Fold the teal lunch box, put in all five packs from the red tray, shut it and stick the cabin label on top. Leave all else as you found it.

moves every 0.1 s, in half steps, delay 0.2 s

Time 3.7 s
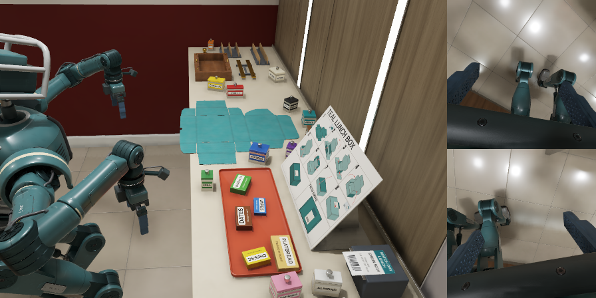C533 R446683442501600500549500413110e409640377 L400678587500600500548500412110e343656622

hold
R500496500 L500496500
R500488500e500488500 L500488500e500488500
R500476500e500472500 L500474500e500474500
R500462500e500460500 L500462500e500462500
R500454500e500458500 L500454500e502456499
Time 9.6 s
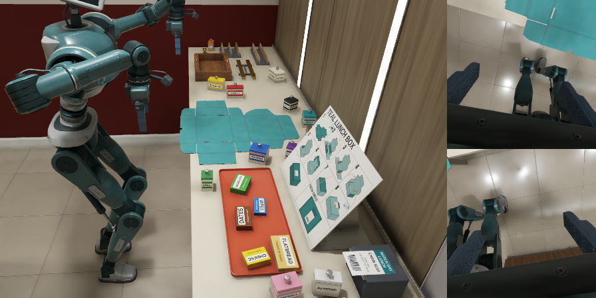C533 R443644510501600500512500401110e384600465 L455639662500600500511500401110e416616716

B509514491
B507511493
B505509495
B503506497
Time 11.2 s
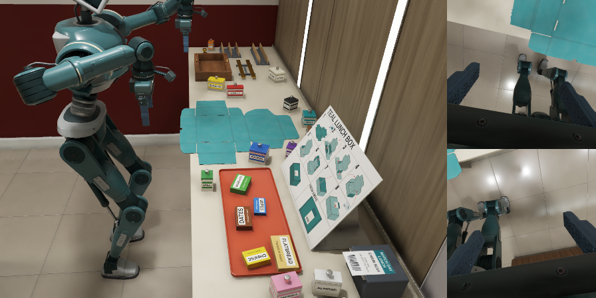C533 R444644518501600500508500400110e383600475 L463639669500600500507500400110e427616725

hold
hold
hold
hold
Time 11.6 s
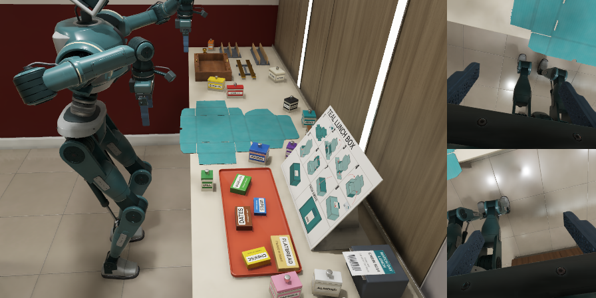C533 R444644518501600500508500400110e383600475 L463639669500600500507500400110e427616725

L512544477500500498500e500492500
L524588452500500494500e504484496
L526604444500500494500e517494485
L526604444500500494500
L526602444501500492500
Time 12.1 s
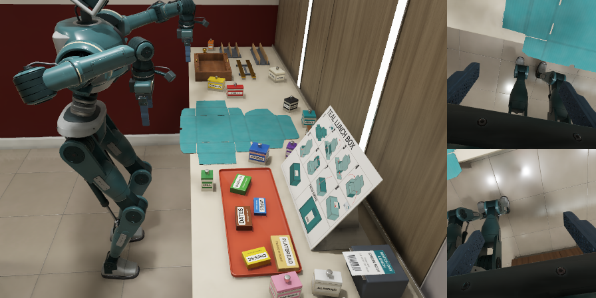C533 R444644518501600500508500400110e383600475 L466651662502600500507500400110e427615724

L526604442501500492500
L526604444499500492500
L526596448498500494500
L515560465
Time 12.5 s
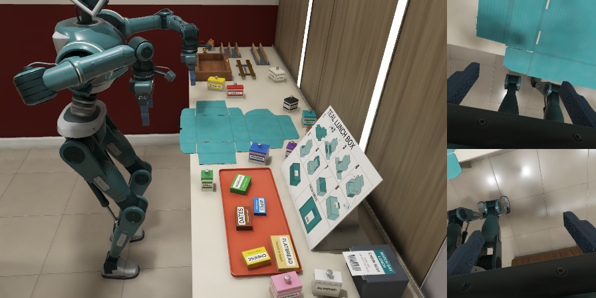C533 R444644518501600500508500400110e383600475 L472673650506600501507501400110e435621717

L505520486
L500502500500500498500
hold
hold
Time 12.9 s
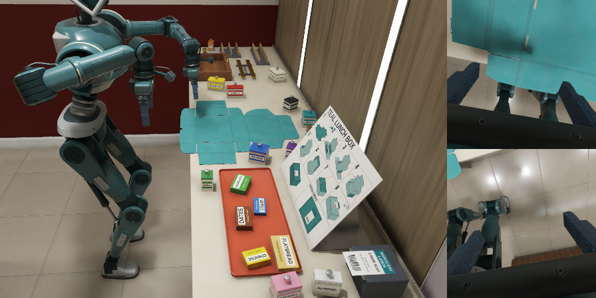C533 R444644518501600500508500400110e383600475 L474684644508600501507500400110e439628712

R502500502502502500500
R503502510506504500500
R504506520512508499500
R508510533518512499500
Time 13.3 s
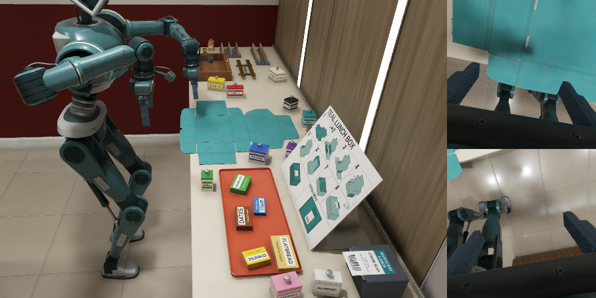C533 R444644518500600501507501400110e383600475 L474684644509600501507500400110e439628712

R511510543524516500500
R514508555532522502500
R517506565538528503500
R518502574544532507500
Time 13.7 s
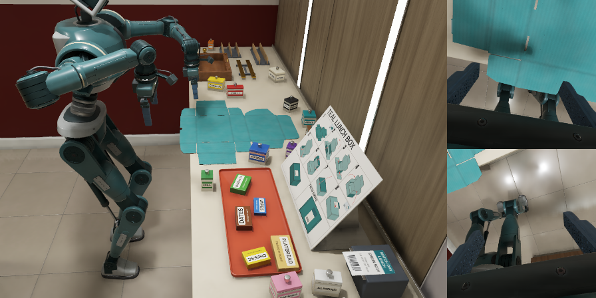C533 R446646526501599516496517401110e385603474 L474684644509600501507500400110e439628712

R522494584551536512500e516528495
R525484588555542518500e520532496
R529476592560546525500e524534498
R535466593564548533500
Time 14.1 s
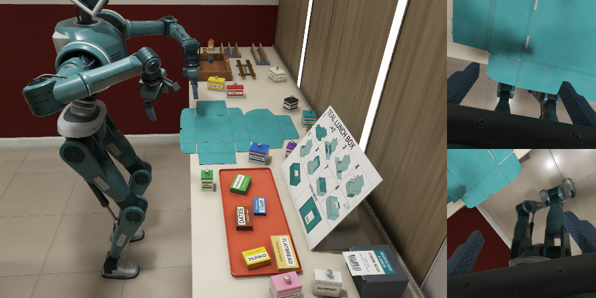C533 R451645543503587549470547417110e388608473 L474684644509600501507500400110e439628712

R541454591567552541500
R548448582568554551500
R555440572572554562500
R564440561573552572500
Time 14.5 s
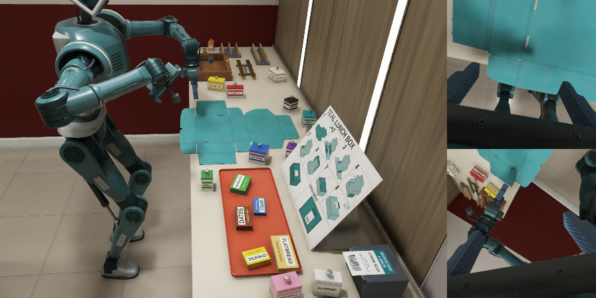C533 R459637563508556582431563464110e394615473 L474684644509600501507500400110e439628712

R576446550576552582500e540536507
R585456539575550590500e539530511 Le500506502
R592470527573548598500e541530511
R597492517572544604500e543532513
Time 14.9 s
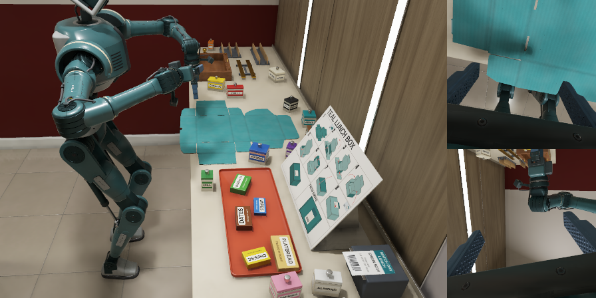C533 R473625575524514596404516521110e402624474 L474684644509600501507500400110e439628712

R599516512572544608500
R598542507570542614500
R588566507566542613500
R576588508562544613500
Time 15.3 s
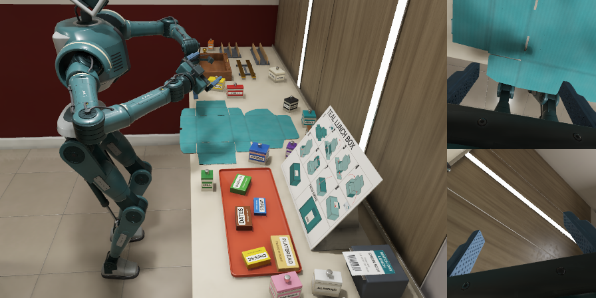C533 R494625579552494585437430534110e412631478 L474684644509600501507500400110e439629712

R560606509560546613500e550522530
R543616509556548611500e552514532
R525612510548550604500e550510532
R505608510543550598500e549506536
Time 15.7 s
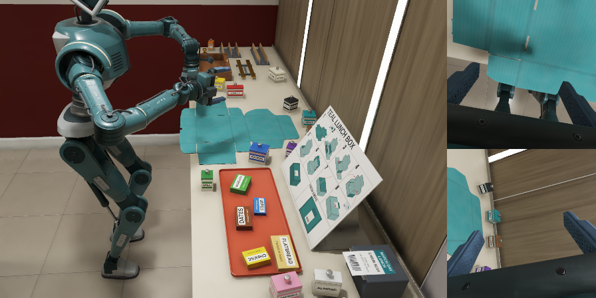C533 R510644581575514565521402497110e423636484 L474684644509600501507500400110e439629712

R489600509537554591500e547504538
R477588510532554585500e545498538
R467576512526554580500e543494535
R459564509518554574500e541494537
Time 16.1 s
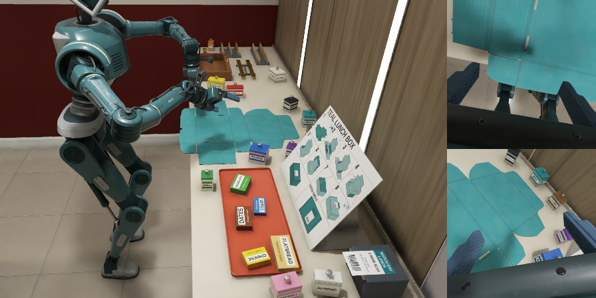C533 R510667584572551546569446452110e434638491 L474684644509600501507500400110e439629712

R451550506511552565500e537494537
R448538504506550559500e535490537
R446530502502546552500e531488534
R446520502498544546500e528490532
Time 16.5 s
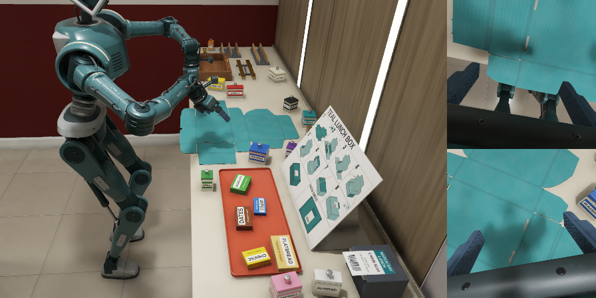C533 R501680586552580530560491420110e442637499 L474684644509600501507500400110e439629712

R448512500493540540500e526488530
R452506498491534535500e522486526
R456502497490530529500e518492523
R460500495490526525500e515492519
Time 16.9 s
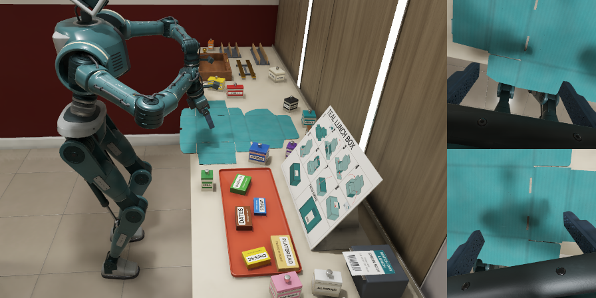C533 R489684586529594515532505405110e448634506 L474684644509600501507500400110e439629712

R466498495491522519500e513490517
R474496498491518515500
R480496498493514512500
R486496497495510508500
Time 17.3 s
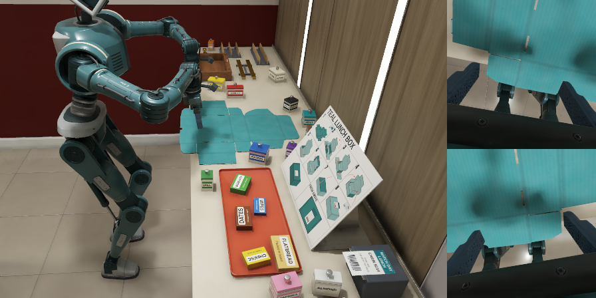C533 R481684585514599505513503401110e452632510 L474684644509600501507500400110e439629712

R492498497
R498500500498500502500
hold
hold
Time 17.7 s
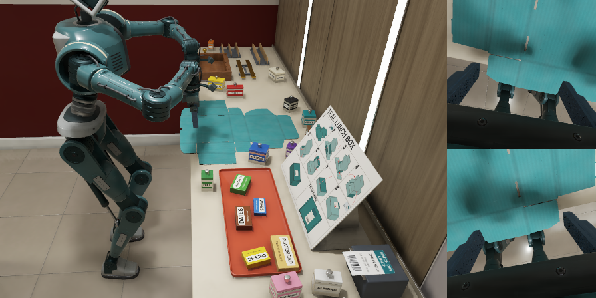C533 R478684585509600501507500400110e453632512 L474684644509600501507500400110e439629712

R504504498500500498460 L504504496500504498500
R533522494501500490460 L519520483497518492500
R563540489501500482460 L534540471495534484500
R577548486504500480460 L543548463496542480500
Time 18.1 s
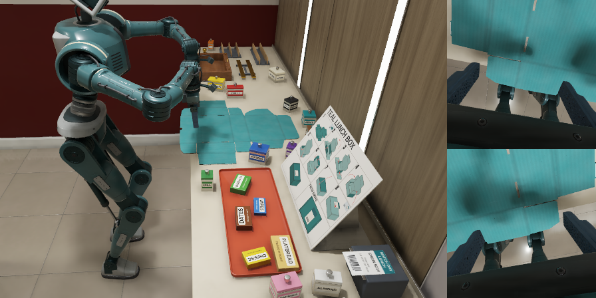C533 R480685585510599501507500400105e453632512 L475684644510599500504500400110e439629712

R577548484504498478460 L543546461494544479500
R579550484502498476460e496514500 L543548461494544479500
R577548486502500476460 L543548461494542479500
R571546489502500478460 L543550463494542479500
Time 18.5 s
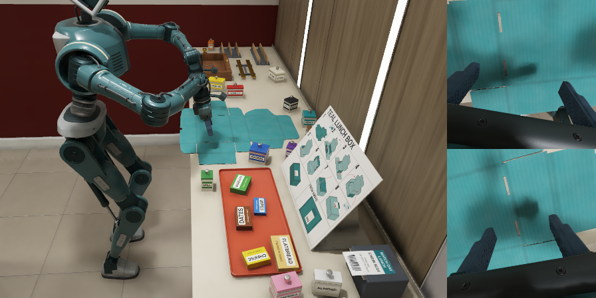C533 R496695581525597502507500400069e452636512 L484695636523597491474497404110e440634709

R557546490501498482460 L539550465493538481500
R541544493501498488460 L528550472495530486500
R522540496501500492463 L517544483497518490500
R510534499 L507536492498508494500
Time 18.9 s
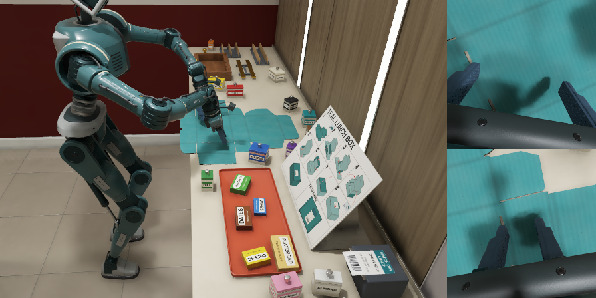C533 R510705579538592503508500400033e452640513 L493706628531593479446499416110e441640705

R502528500 L502530498
R500518500 L502518500e502502496
R500518494500500502500
hold
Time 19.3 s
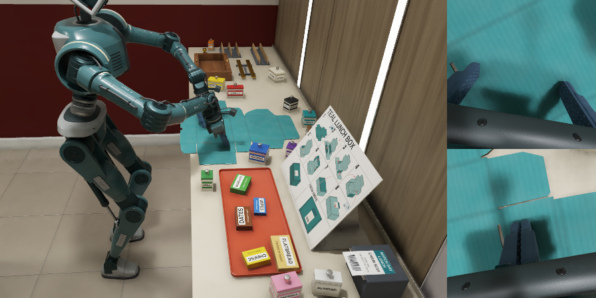C533 R512710579542591504508500400000e451643515 L494712627534591475441500419110e441644703

hold
R487514483 L488512493
R474510474 L473510484
R458510469e484492469 L459510479
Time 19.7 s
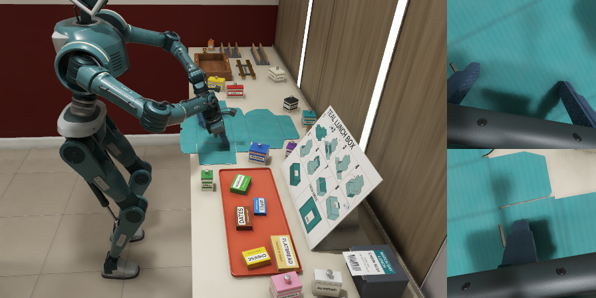C533 R512710579542591505508501400000e451644514 L494712627534591475441500419110e441644703

R450510472 L452512476
R446510476 L445512480
R445510482 L441512483
R445510486 L443512490
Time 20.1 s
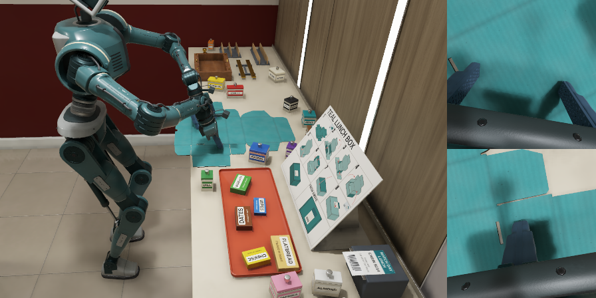C533 R504710574542591504508501400000e448642508 L486712622534591475442500419109e441645703

R447510490 L446512494
R452510494 L452512496
R460510495 L460512497e498504502
R472510498 L474512498
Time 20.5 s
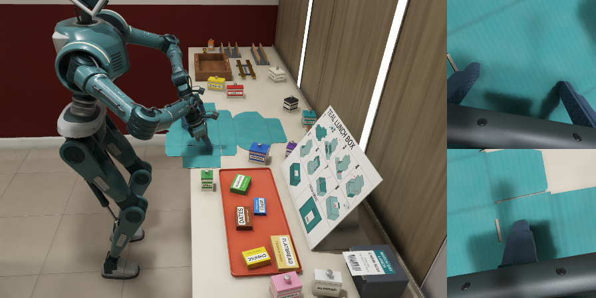C533 R494710572542591503508500400000e443643502 L476712620534591475442500419109e439647704

hold
L494512502
hold
R494500498502498504500 L496512502
R499462488515496511500 L500514500
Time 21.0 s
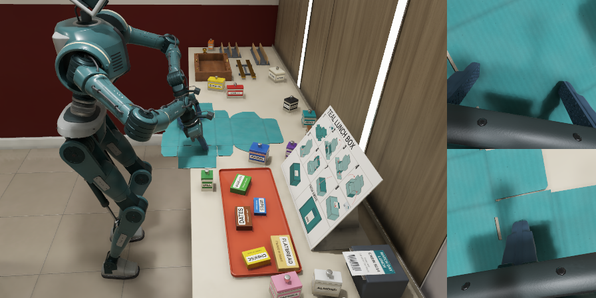C533 R490710571542591503508500400000e442643501 L472712619534591475442500419110e439648705

R508420473529494518500 L504518498
R517416459544490523500
R522436452556486528500e434472441
R530444448562486531500e443500460
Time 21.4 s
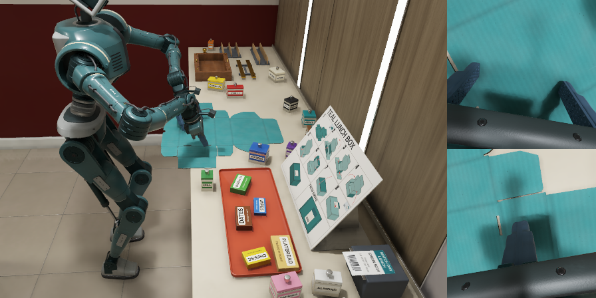C533 R490701568535592514510511401000e438638494 L472712619534591476441500419110e439648704

R534448454564488529500e467514481
R542460471564494525500 L504518498505498490500
R555468486566498523500 L504516498508498479500
R566480503567504521500 L504516500510498473500
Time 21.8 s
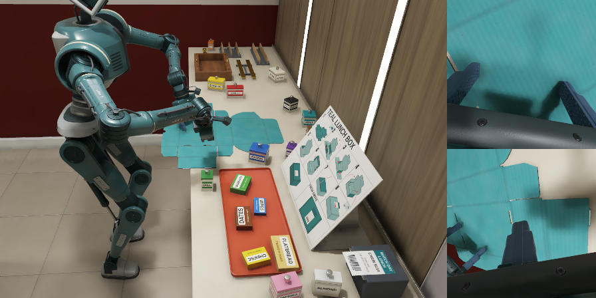C533 R496688558514582555512554417000e426636486 L472712619534591476441500419110e439647704

R573488512567508521500 L504514500510498471500
R571494513559510519500 L504514500508498473500
R569494513553510516500 L506514500508498477500
R551498510539508513500 L506514500510496479500
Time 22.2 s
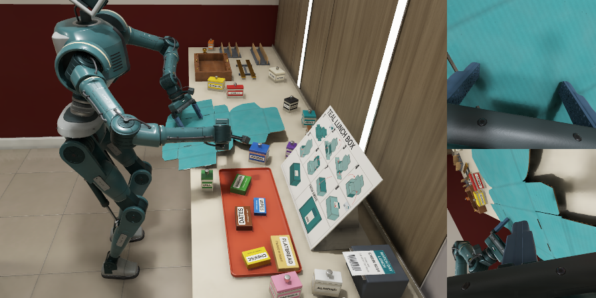C533 R509683556504547588500588453000e434646494 L472711619550584480443515419110e438651703

R528502506519506508500 L508514501510496475500
L508512501508496473500e500522478
L508512501508496471500e500522476
L508512501508496477500
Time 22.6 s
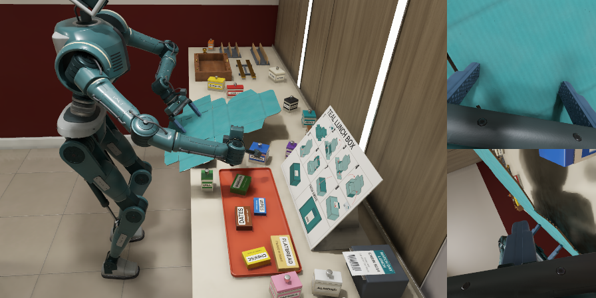C533 R519682558506520598490598480000e443653508 L471710619565575485448529419110e437655700

L510512501505496488500
hold
hold
hold
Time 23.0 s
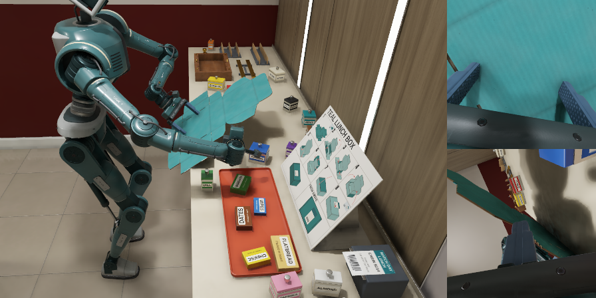C533 R519682558507520598490598480000e443653508 L471710619576564489455540420110e437658697

hold
R504504498
R506506498
hold
hold
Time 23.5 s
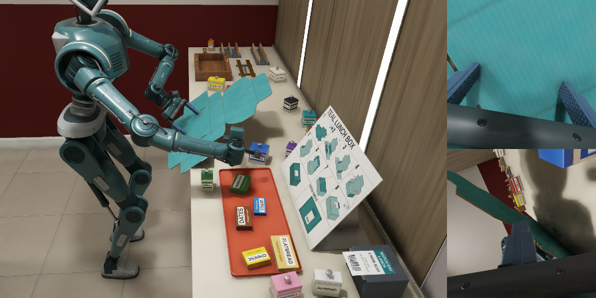C533 R519682558507521598490597480000e443653508 L471710619576564489455540420110e437658697

hold
R501506538
R502508576
R501510588
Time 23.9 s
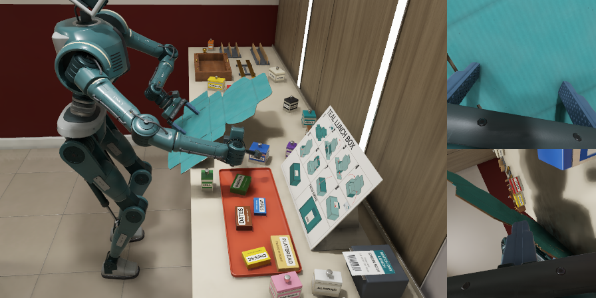C533 R520682559507521598490597480000e443653509 L471710619576564489455540420110e437658697

R500506574
R494498548
R490488521500502500500 L512514501500498500500
R491488509 L512516501496502504500
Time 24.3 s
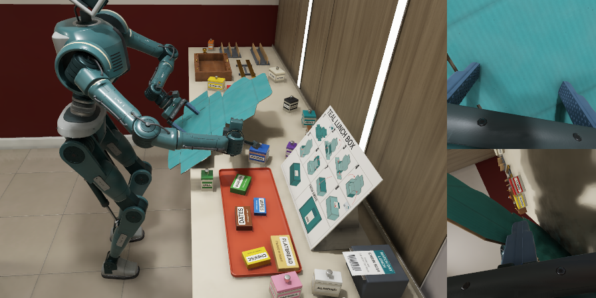C533 R519683576507521598490597480000e443656511 L471710619576564489455540420110e437658697

R494494506 L512518501491506509500
R494500504 L512520501487508513500
R494502502 L512520501487508515500
R492504501 L512522501487508517500
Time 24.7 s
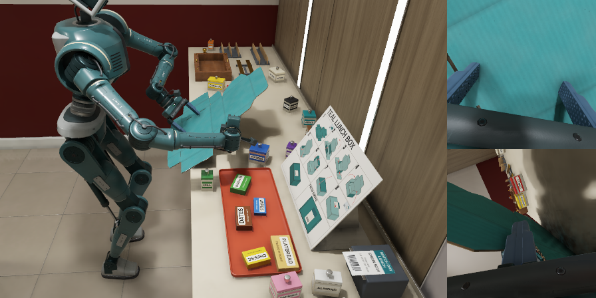C533 R517681577508521597490597480000e441657508 L471710619574566485452534419110e437657699

R488506501 L510522501485508517500
R484508501 L510524501483508517500
R482510501 L508524499483506517500
R482510503 L508526499483506517500
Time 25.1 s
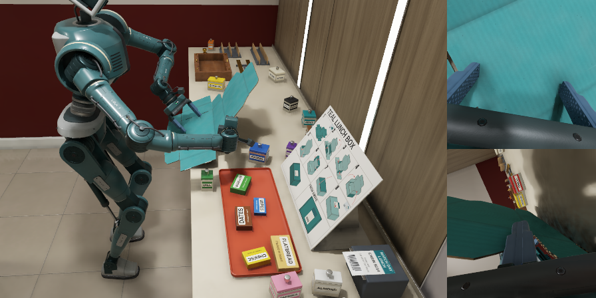C533 R515683577508521597490597480000e439657507 L472710619567570475446522419110e435654705

R480512502 L506526498483506519500
R476510502 L506526498483504519500
R472508502 L504528498483504519500
R460494503
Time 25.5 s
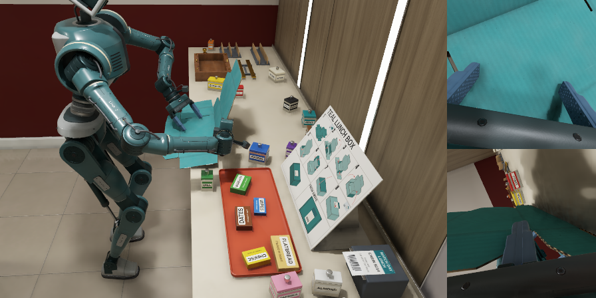C533 R510685577508521597490597480000e436659504 L472710619560572465443507418110e432652710

R444484502
R436488501 L504528498
R434500501
R434518499502498502500
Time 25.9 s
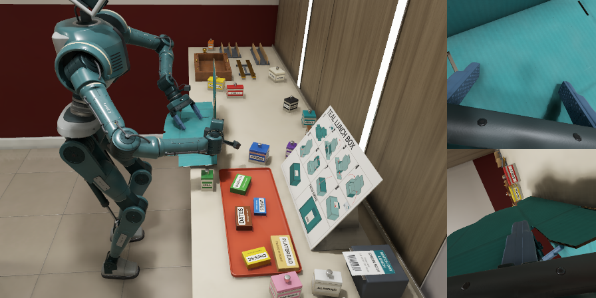C533 R501685577509521597490597480000e429659498 L472711619556573461442501419110e431651712

R442526496
R466520497
R494506500
R534488501e527494512
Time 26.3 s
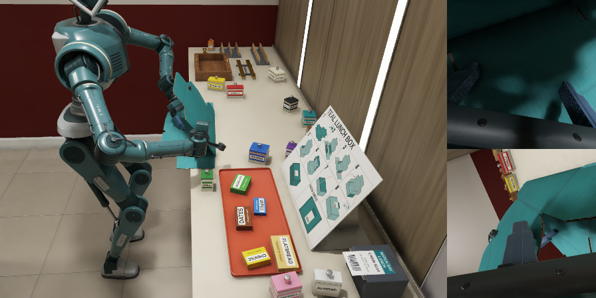C533 R488688577508521598490598480000e419659491 L472711619556573460441500419110e431651712

R566478503
R582484504
R584500502
R584516500
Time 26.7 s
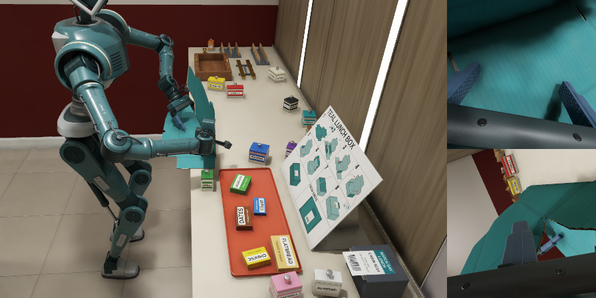C533 R496685577508520598490598481000e423658493 L472711619556573460441500419110e431651712

R582528498
R572530481
R559528460496500500500
R535522440478496498500
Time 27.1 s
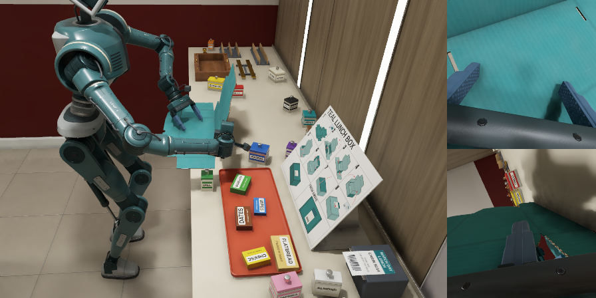C533 R513688577507520598490598481000e436660506 L472711619556573460441500419110e431651712

R515518433458490495500
R505516436446486494500e516442473
R502518450440484493500
R501516456438484493500
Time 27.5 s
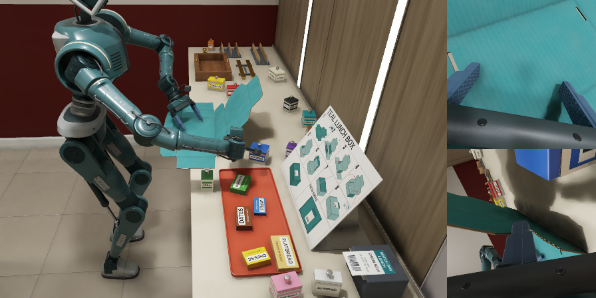C533 R519692564503539592494592461000e444655512 L472711619556573460441500419110e431651712

R501514460442486494500
R502508474464492497500
R503504490
R502504498498498500500
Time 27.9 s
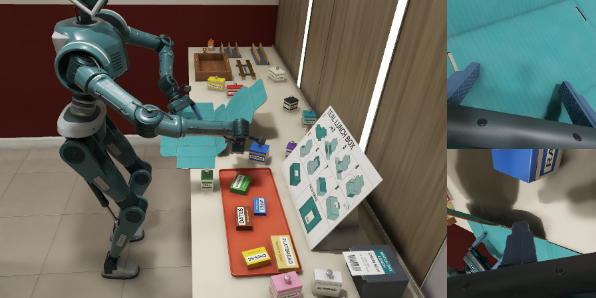C533 R519694556497574567504567426000e447644508 L472711619556572460441500419110e431651712

hold
hold
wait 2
R502502502
hold
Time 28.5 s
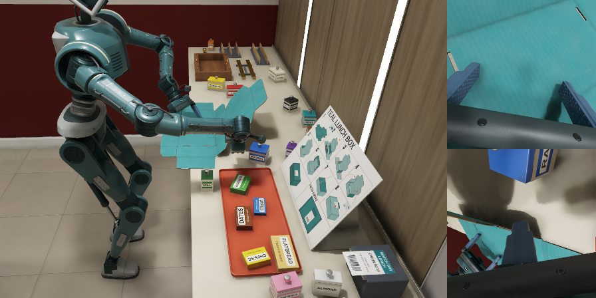C533 R519695555497576565504565425000e447643507 L472711619556573460441500419110e431651712

R502504500
hold
hold
hold
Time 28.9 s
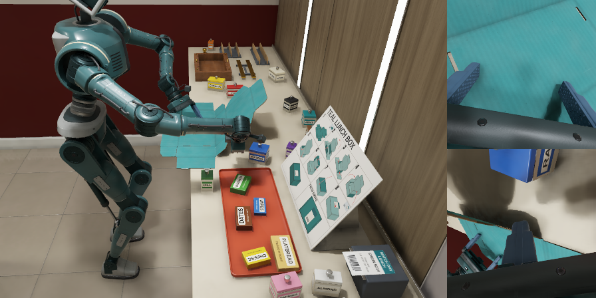C533 R519695555497576565504566425000e447643507 L472711619556573460441500419110e431651712

R496528520500502502500
R489554539500504502500
R487560545500504500500
R487546537
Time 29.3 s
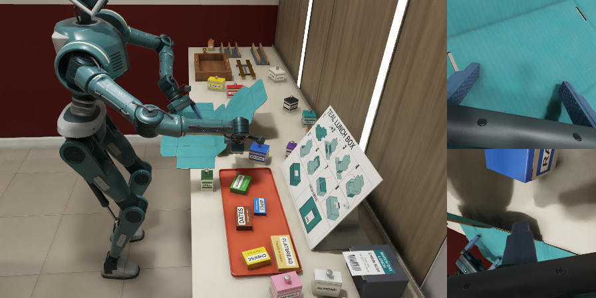C533 R518699558497575566503566425000e447644508 L472711619556572460441500419110e431651712

R476514522500500498500e482502479
R463484505500500494500e468486449
R456468495501500488500
R452470498501500484500
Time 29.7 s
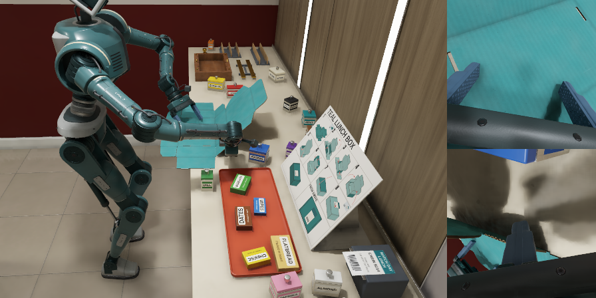C533 R513704565499576565503565424000e445648507 L472711619556573460441500419110e431651712

R453472508502500480500
R456474519500500478500
R462478529496500478500
R467480540492502479500
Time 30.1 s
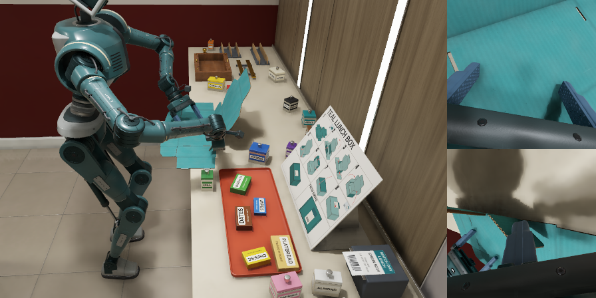C533 R503698565510575565512564424000e434644494 L472711619556573460441500419110e431651712

R478486548489502485500
R488492553489502487500
R502500556491502489500
R512506557491502489500
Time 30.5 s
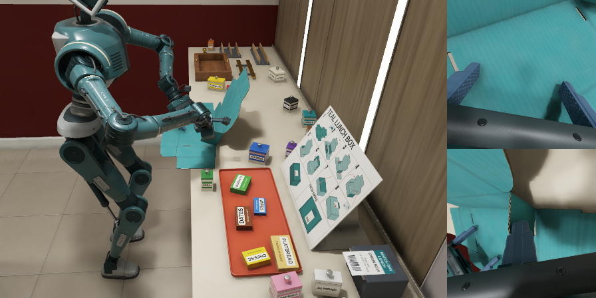C533 R496694574522577560519557420000e430641490 L472711619556572460441500419110e431651712

R524514554495502490500e535510535
R530524550499500490500
R537532539501500492500
R538536529500500494500
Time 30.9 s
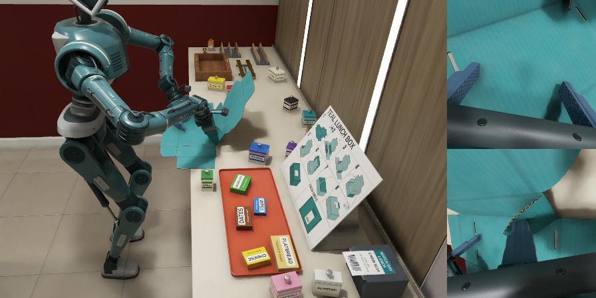C533 R498695585529578555522551417000e437643496 L472711619556572460441500419110e431651712

R525524516500500496500
R506504500
R484462469
R462430443498494496500
